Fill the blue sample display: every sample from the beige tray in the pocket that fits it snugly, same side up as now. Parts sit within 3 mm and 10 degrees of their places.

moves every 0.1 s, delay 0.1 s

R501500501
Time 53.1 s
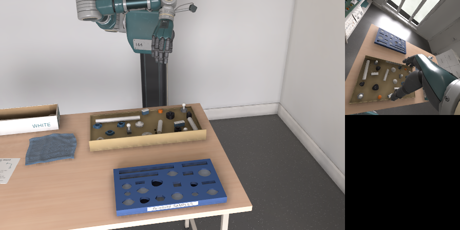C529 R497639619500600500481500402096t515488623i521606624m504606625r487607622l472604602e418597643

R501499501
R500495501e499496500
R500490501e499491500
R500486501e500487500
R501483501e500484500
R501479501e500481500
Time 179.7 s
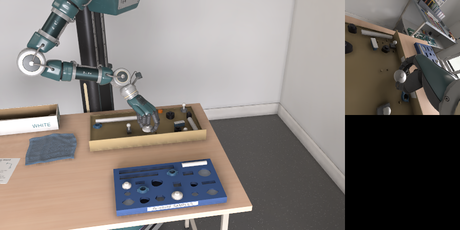C529 R479696581500600501588500452037t515521624i524572625m506573625r490540560l479539554e382626568

R540496453500506501500r500501497l500501498
R541499451500506500500
R541499452500507500500e537507483
R540498452500508500500r500501499l500501499e539507485
R540498452499508500500e540506488
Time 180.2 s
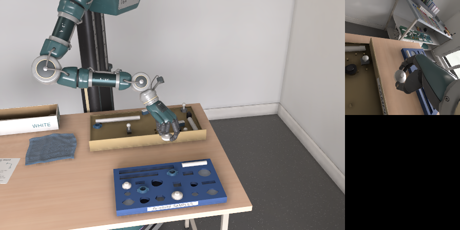C529 R501695555500600502582501442037t515521624i524572625m506573625r490541557l479540552e401631560

R540499453499507499500
R540500453499507499500
R539501454500507500500
R534505460500505500500
R527513468499504499500
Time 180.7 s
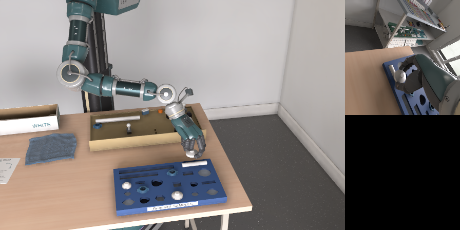C529 R523695530500600502573502432037t515521624i524572625m506573625r490542556l478541551e425632556

R517519479
R507520491499501500500
R501516499499501500500
hold
hold
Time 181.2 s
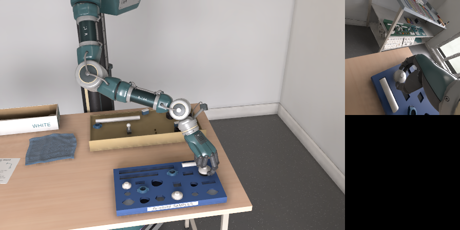C529 R529704522500600502571501430037t515521624i524572625m506573625r490542556l478541551e434633558

hold
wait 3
R499499502
hold
hold
hold
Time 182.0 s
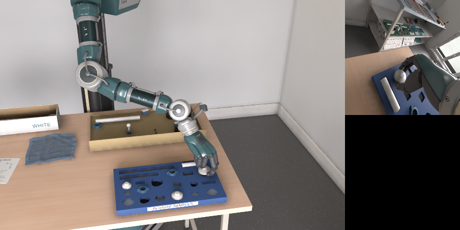C529 R529704522500600501571501430037t515521624i524572625m506573625r490542556l478541551e433633558

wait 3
R500499500
hold
R500500500
hold
R500500501
R500500501
hold
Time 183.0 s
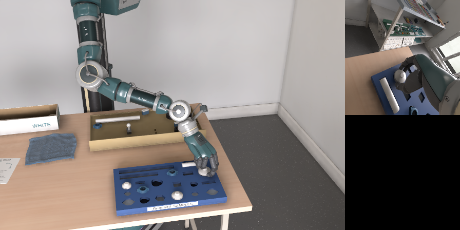C529 R529705521500600501571501430037t515521624i524572625m506573625r490542556l478541551e434633558

hold
Rt500507499i499496500m500497499r500501499
Rt500502500i500499500m500499500r500501500
Rt500499500i500501500m500501500r500499500
Rt500499500i500501500m500501500r500499500
Rt500498500i500502500m500502500
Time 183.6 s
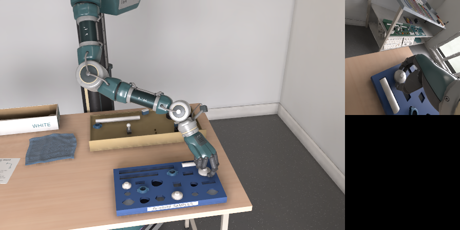C529 R529705521500600501571501430040t515519624i524574625m506574626r490542556l478541551e434633558

Rt500498500i500503500m500503500
Rt500497500i500503500m500504500
Rm500504500
hold
hold
hold
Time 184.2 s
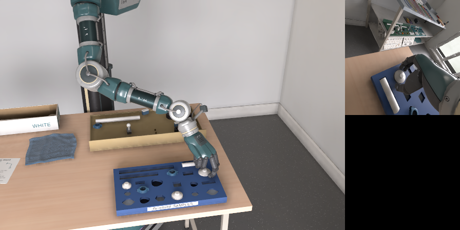C529 R529705521500600501571501430046t515516624i524577626m506579625r490542556l478541551e434633558

hold
R499487506500498500500
R499476514500495500500
R497477532500490500500r500499504l501498502e482496493
R496485551500484500500i500501500m500499500l500498505
R496493562500479500500r500499507l500499504
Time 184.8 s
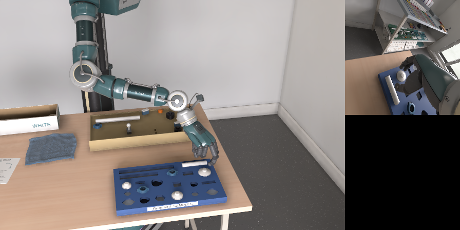C529 R528696534500600501581500441047t515516624i524577626m506579625r491541559l479539553e426632556

R496498565500476500500l500500503
R496500565500475500500r499500504l500501503
R496500564500474500500
R496500565501473500500r500500502l500500502
R495501565501473500500
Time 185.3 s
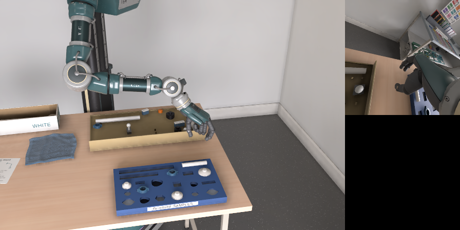C529 R525696568500600501599500484047t515516624i524578625m506578625r490540565l478540558e421633557

R496501564500475500500l500500501e506499498
R496501561500478500500l501500501
R497504553501483500500
R497508544501487500500
R498512530500492500500l500499501
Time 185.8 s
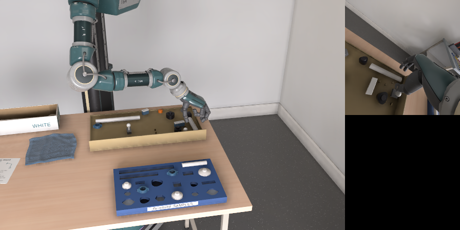C529 R523698598500600501598500521047t515516624i524578625m506578625r490540566l479540559e425635559

R499514516500495500500
R499510507
hold
hold
hold
hold
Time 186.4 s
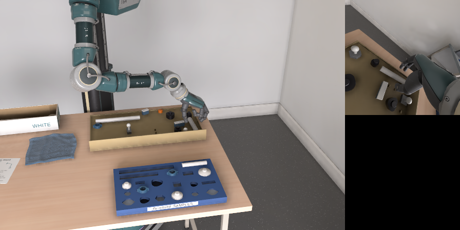C529 R523702602500600501597500525047t515516624i524578625m506578625r490540566l479539560e426636561

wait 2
R500506501t500506500i500494500m500494500
R500512501t500511500i500488500m500489500
R500514501t500504500i500498500m500498500
R500513501t501508499i499497499m500497499r500500498l500501498
R499509501t500502500i500496500m500496500r499500500l501500500
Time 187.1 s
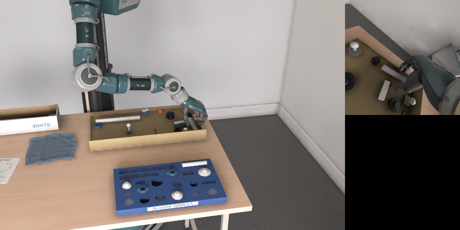C529 R523707602500600501597500525033t515523624i524571625m506572625r490540565l479539559e427637563

R500505501t500503500i500495500m500495500r500500501
R500502501t500499500i500499500m500499500l500500501
Rt500505499i500499499m500498499r500500499
Rt500501500i500499500m500499500r499500500
Rt500502500r500500499
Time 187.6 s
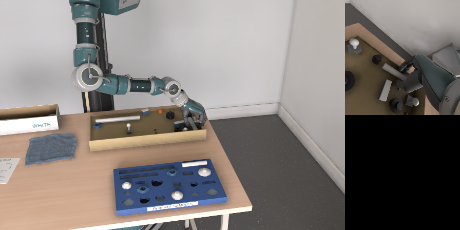C529 R523709602500600501597500525023t515528624i524566625m506566625r490540566l478539560e427637563

Rt500499501m500499501r500500501
Rt500503500i500495500m500495500
Rt500504500
Rt500505500i500495500m500494500
Rt500504500i500495500m500495500
Rt500499500i500497500m500499500
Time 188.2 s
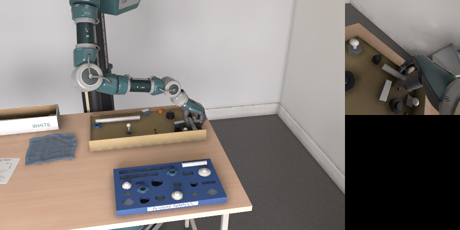C529 R523708602500600501597500525015t515531625i524561626m506561626r490540566l478539560e427637563

Rt500504499i499499499m500498499r500500499
Rt501509498i499498499m500497498r500500497l501500498
R499498501t501513496i499496498m500495497
R499487501r500500497l501500497
R499475500500501500500i499494498m500494498r500500497
